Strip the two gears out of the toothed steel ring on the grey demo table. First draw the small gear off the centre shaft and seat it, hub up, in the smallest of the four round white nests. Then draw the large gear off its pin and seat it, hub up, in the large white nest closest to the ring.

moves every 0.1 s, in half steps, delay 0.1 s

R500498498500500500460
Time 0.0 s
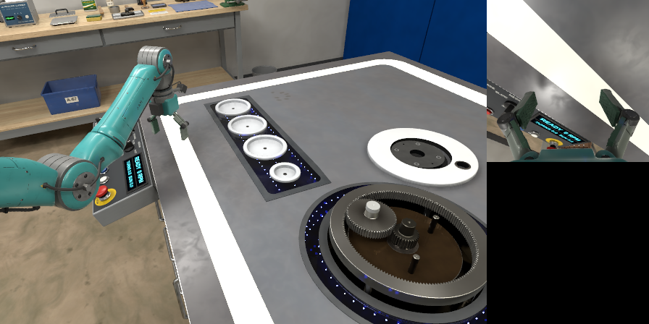C535 R437632469500600500591500458096

R507494493502502500460
R521488486506504497460
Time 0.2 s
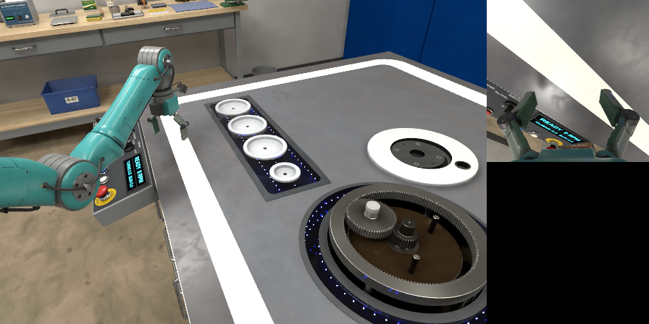C535 R438632469500600500591500458096

R542480475511506493500
R562474463515510490500
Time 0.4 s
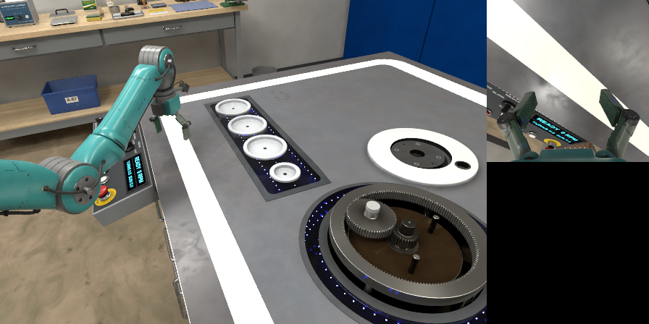C535 R442630467503600504590499456089

R575468453519512490461
R581468449521512488500
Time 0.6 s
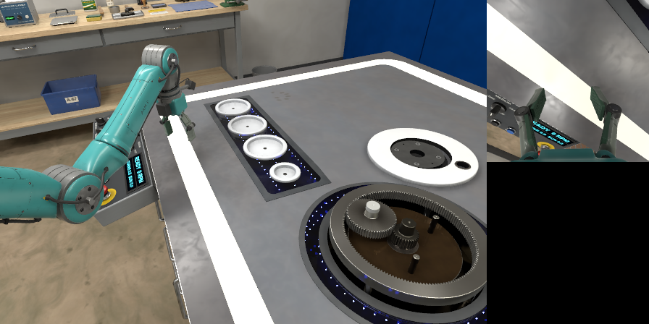C535 R448627463506599509588499453062

R583466449521514488500
R585468448521514488500
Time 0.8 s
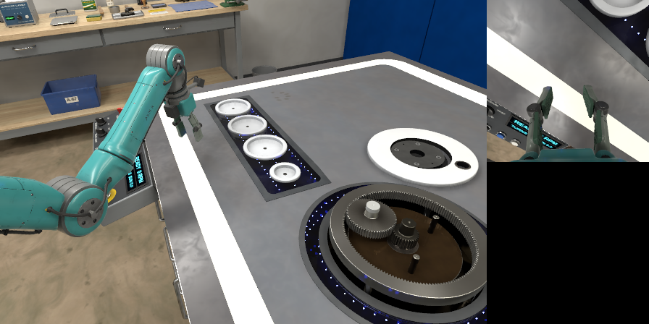C535 R459623456512597519585500447050

R584470444517514490500
R582470443513514492500
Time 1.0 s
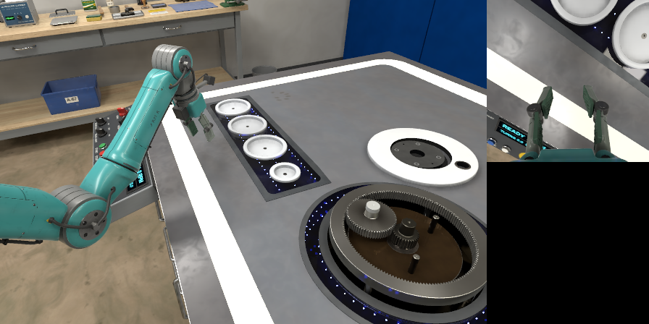C535 R469620450517595525582500443050

R582474441507514493500
R582476439502516496500
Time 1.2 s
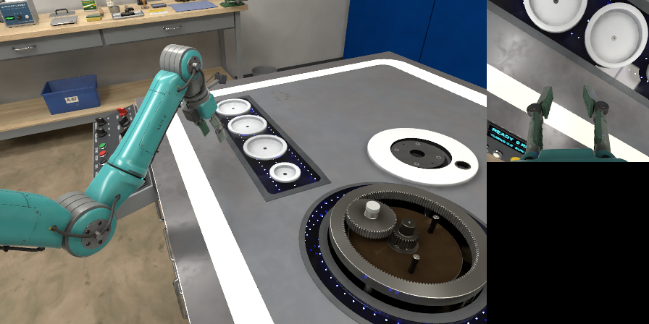C535 R478617443521594527579500439050

R580478437500516500500
R579480435500516500500
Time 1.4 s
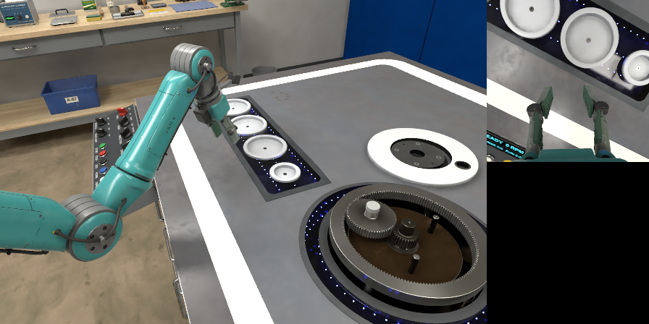C535 R487615437522594526575500434050

R577482433500514500500
R577484431500514500500
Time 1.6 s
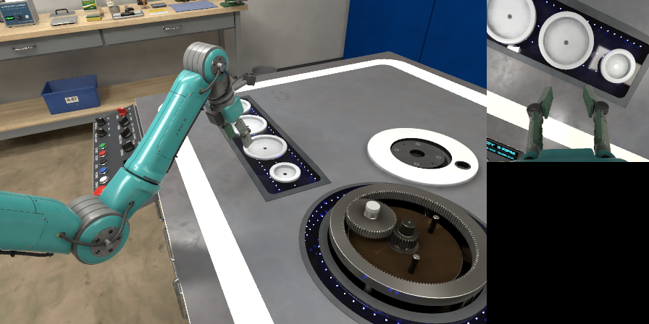C535 R495613429524594525571501430050

R577486429500516498500
R577488429500516498500
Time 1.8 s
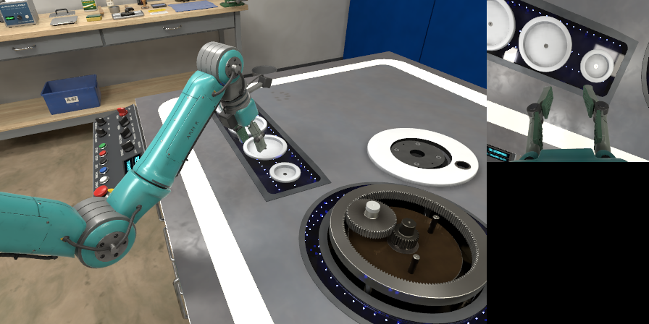C535 R504612421525594523567501426050

R574490427500516500500
R572492426498516500500
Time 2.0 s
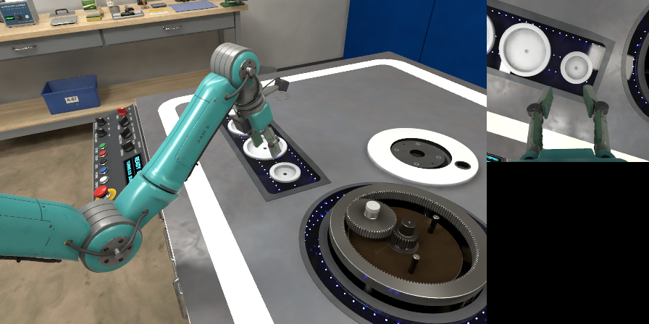C535 R513611413526594522562501422050

R570494426498514498500
R570494426500514498500
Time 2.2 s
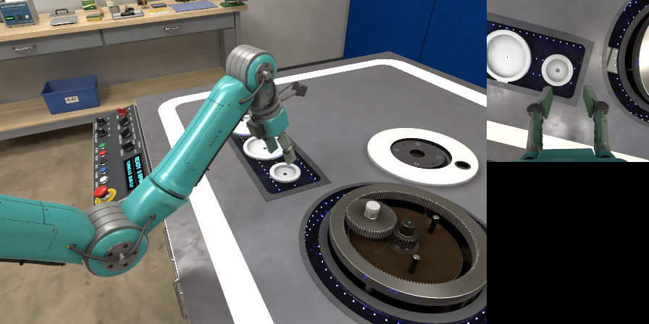C535 R521611405528594520558500419050

R572496424500516500500
R572496424500516500500
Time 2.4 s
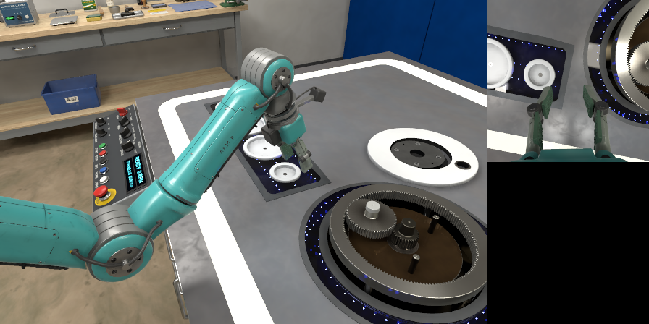C535 R529611397528594518553500415050

R570494424500516498500
R570494424500516498500
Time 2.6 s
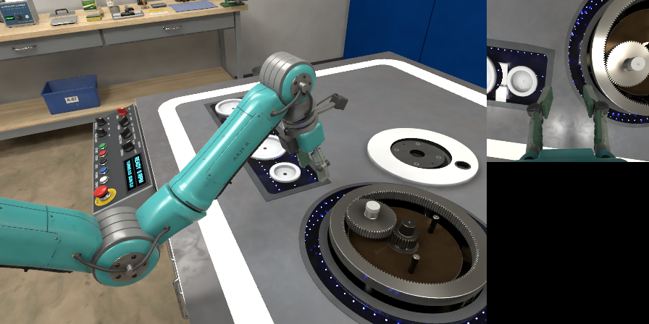C535 R537610388530594517548500412050

R570496424500516498500
R570496424500516498500
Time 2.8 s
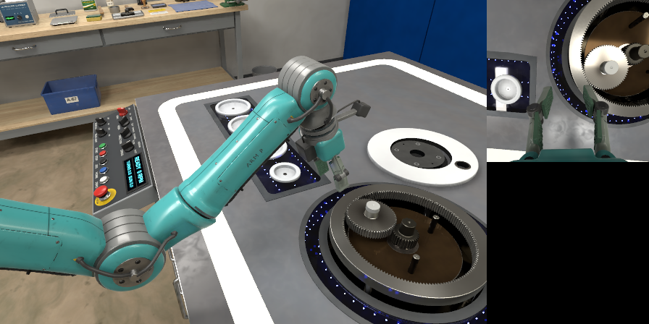C535 R545610380531594515543500410050

R570496426500514500500
R570496426500514500500
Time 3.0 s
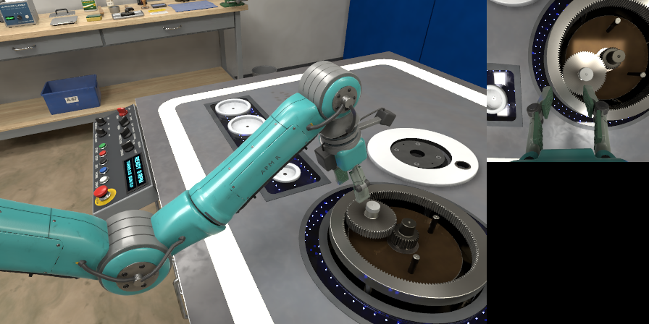C535 R550610374531594513539500408050

R563494431500514498500
R554494442500512498500
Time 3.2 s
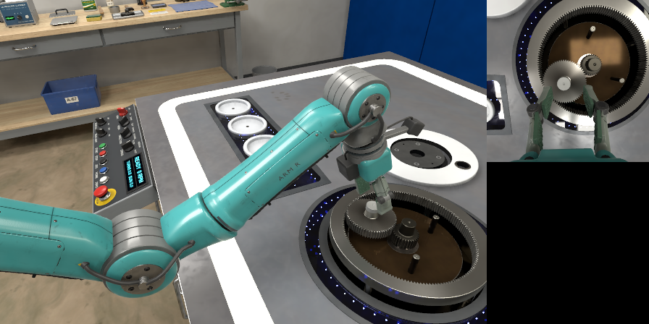C535 R560610364532594511533500405050

R539496455500510498500
R527496469500506498500
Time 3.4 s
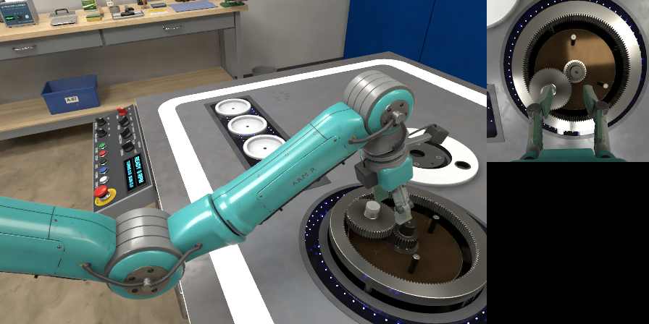C535 R565610359532594510529500404050

R512496483
R503494494500502498500
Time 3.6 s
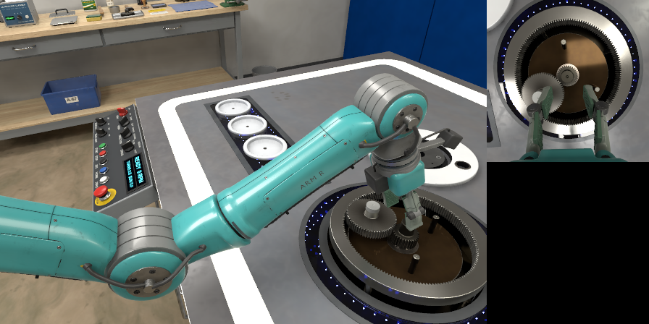C535 R567610357532594510528500404050

hold
hold
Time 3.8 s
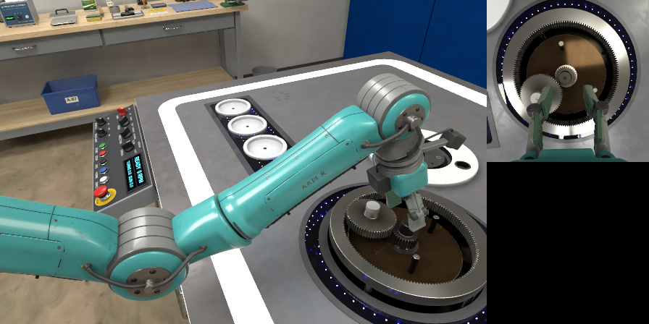C535 R567610357533594510527500404050

hold
R498498498
R498496498
R496494498
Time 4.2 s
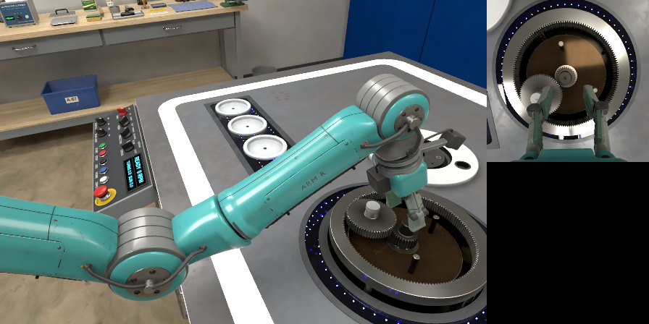C535 R567610356533594509527500404050

R496494498
hold
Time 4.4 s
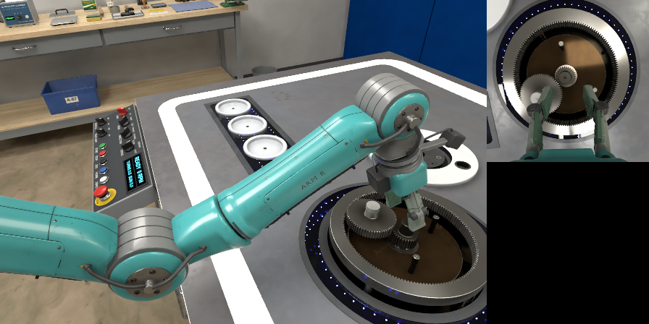C535 R567610356533594509527500404050

hold
R506510503
R515526508
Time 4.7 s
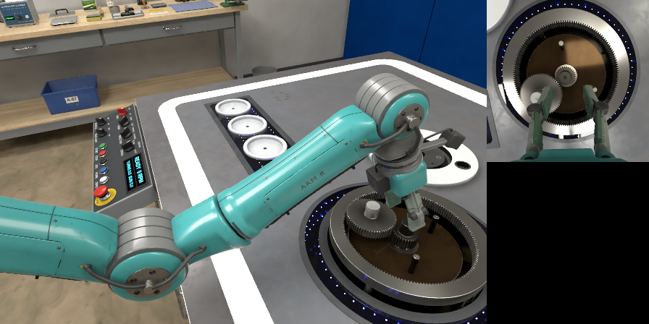C535 R567611357533594509527500404050

R517538512500498500500
R517540510
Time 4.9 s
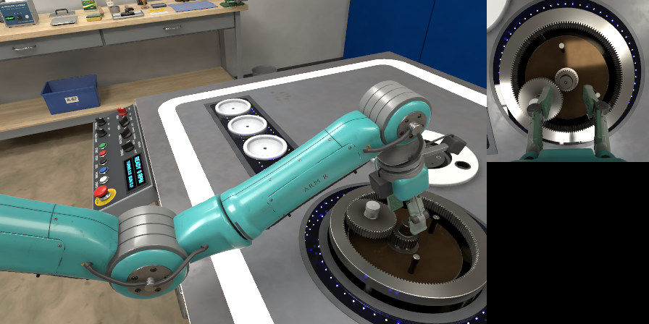C535 R570615358533594510528500404050

R513534507
R506522503
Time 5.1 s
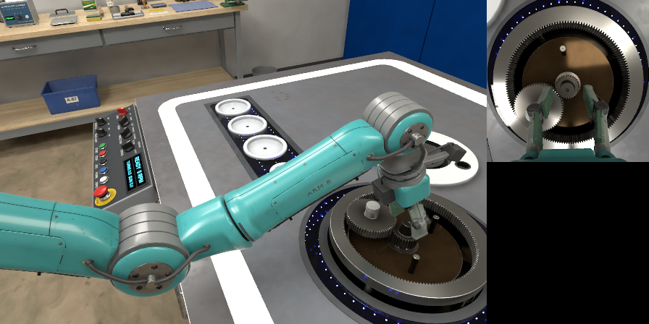C535 R572620359533594510528500404050

R500510500
hold
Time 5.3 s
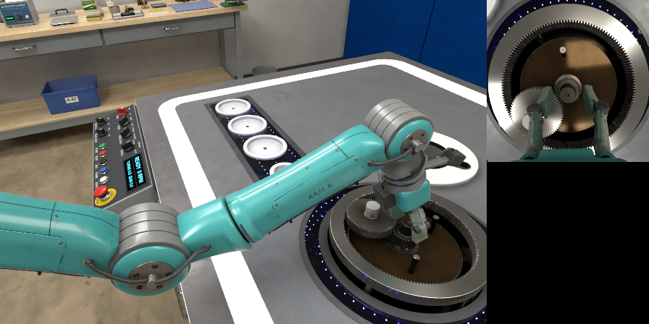C535 R572621359533594510528500404050

hold
R498496500500500500460
R498496500500500500460
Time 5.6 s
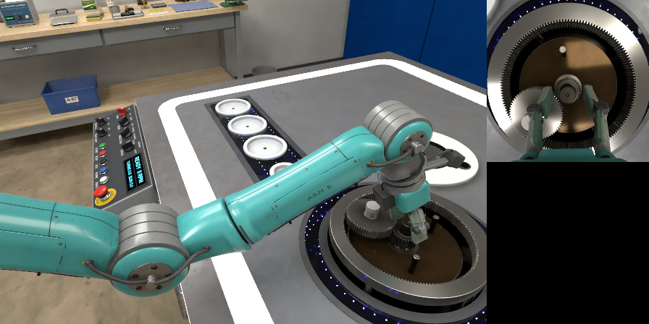C535 R572621359533594510528500404050

R498498498500500500460
R498498498500500500460
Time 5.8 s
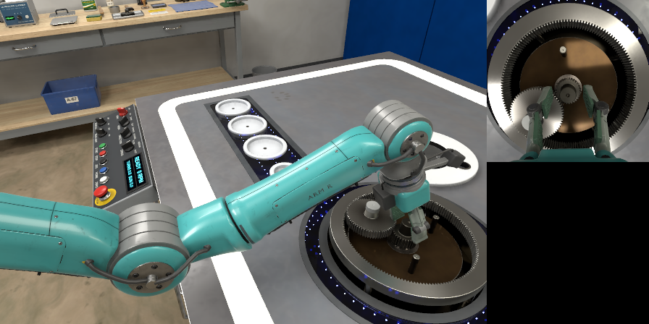C535 R572621359533594510528500404043

R498498498500500500465
hold
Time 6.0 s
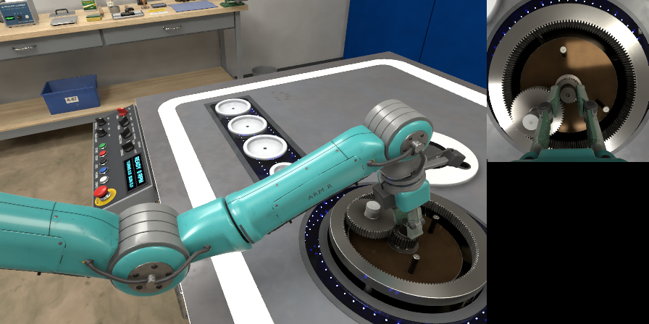C535 R572621359533594510528500404025

hold
hold
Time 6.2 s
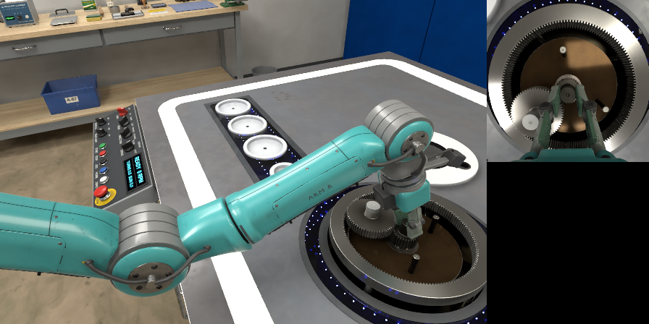C535 R572621359533594510528501404025

R498484498
R498466498
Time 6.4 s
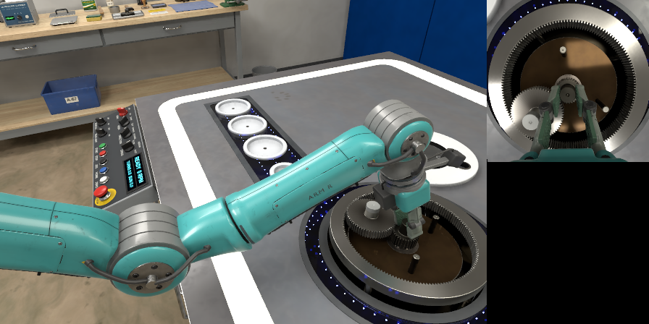C535 R572621359533594510528500404025

R498444498
R496434500
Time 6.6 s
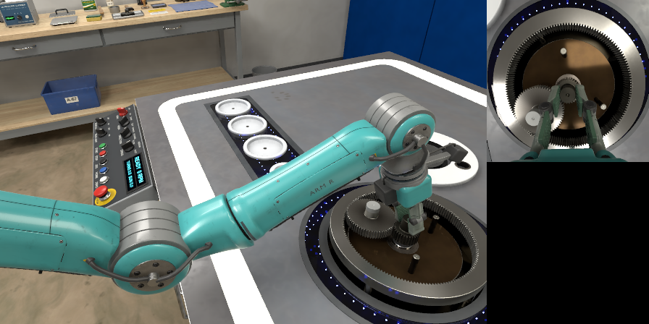C535 R572616359533594510528500404025

R487430511500498500500
R475436527500494500500
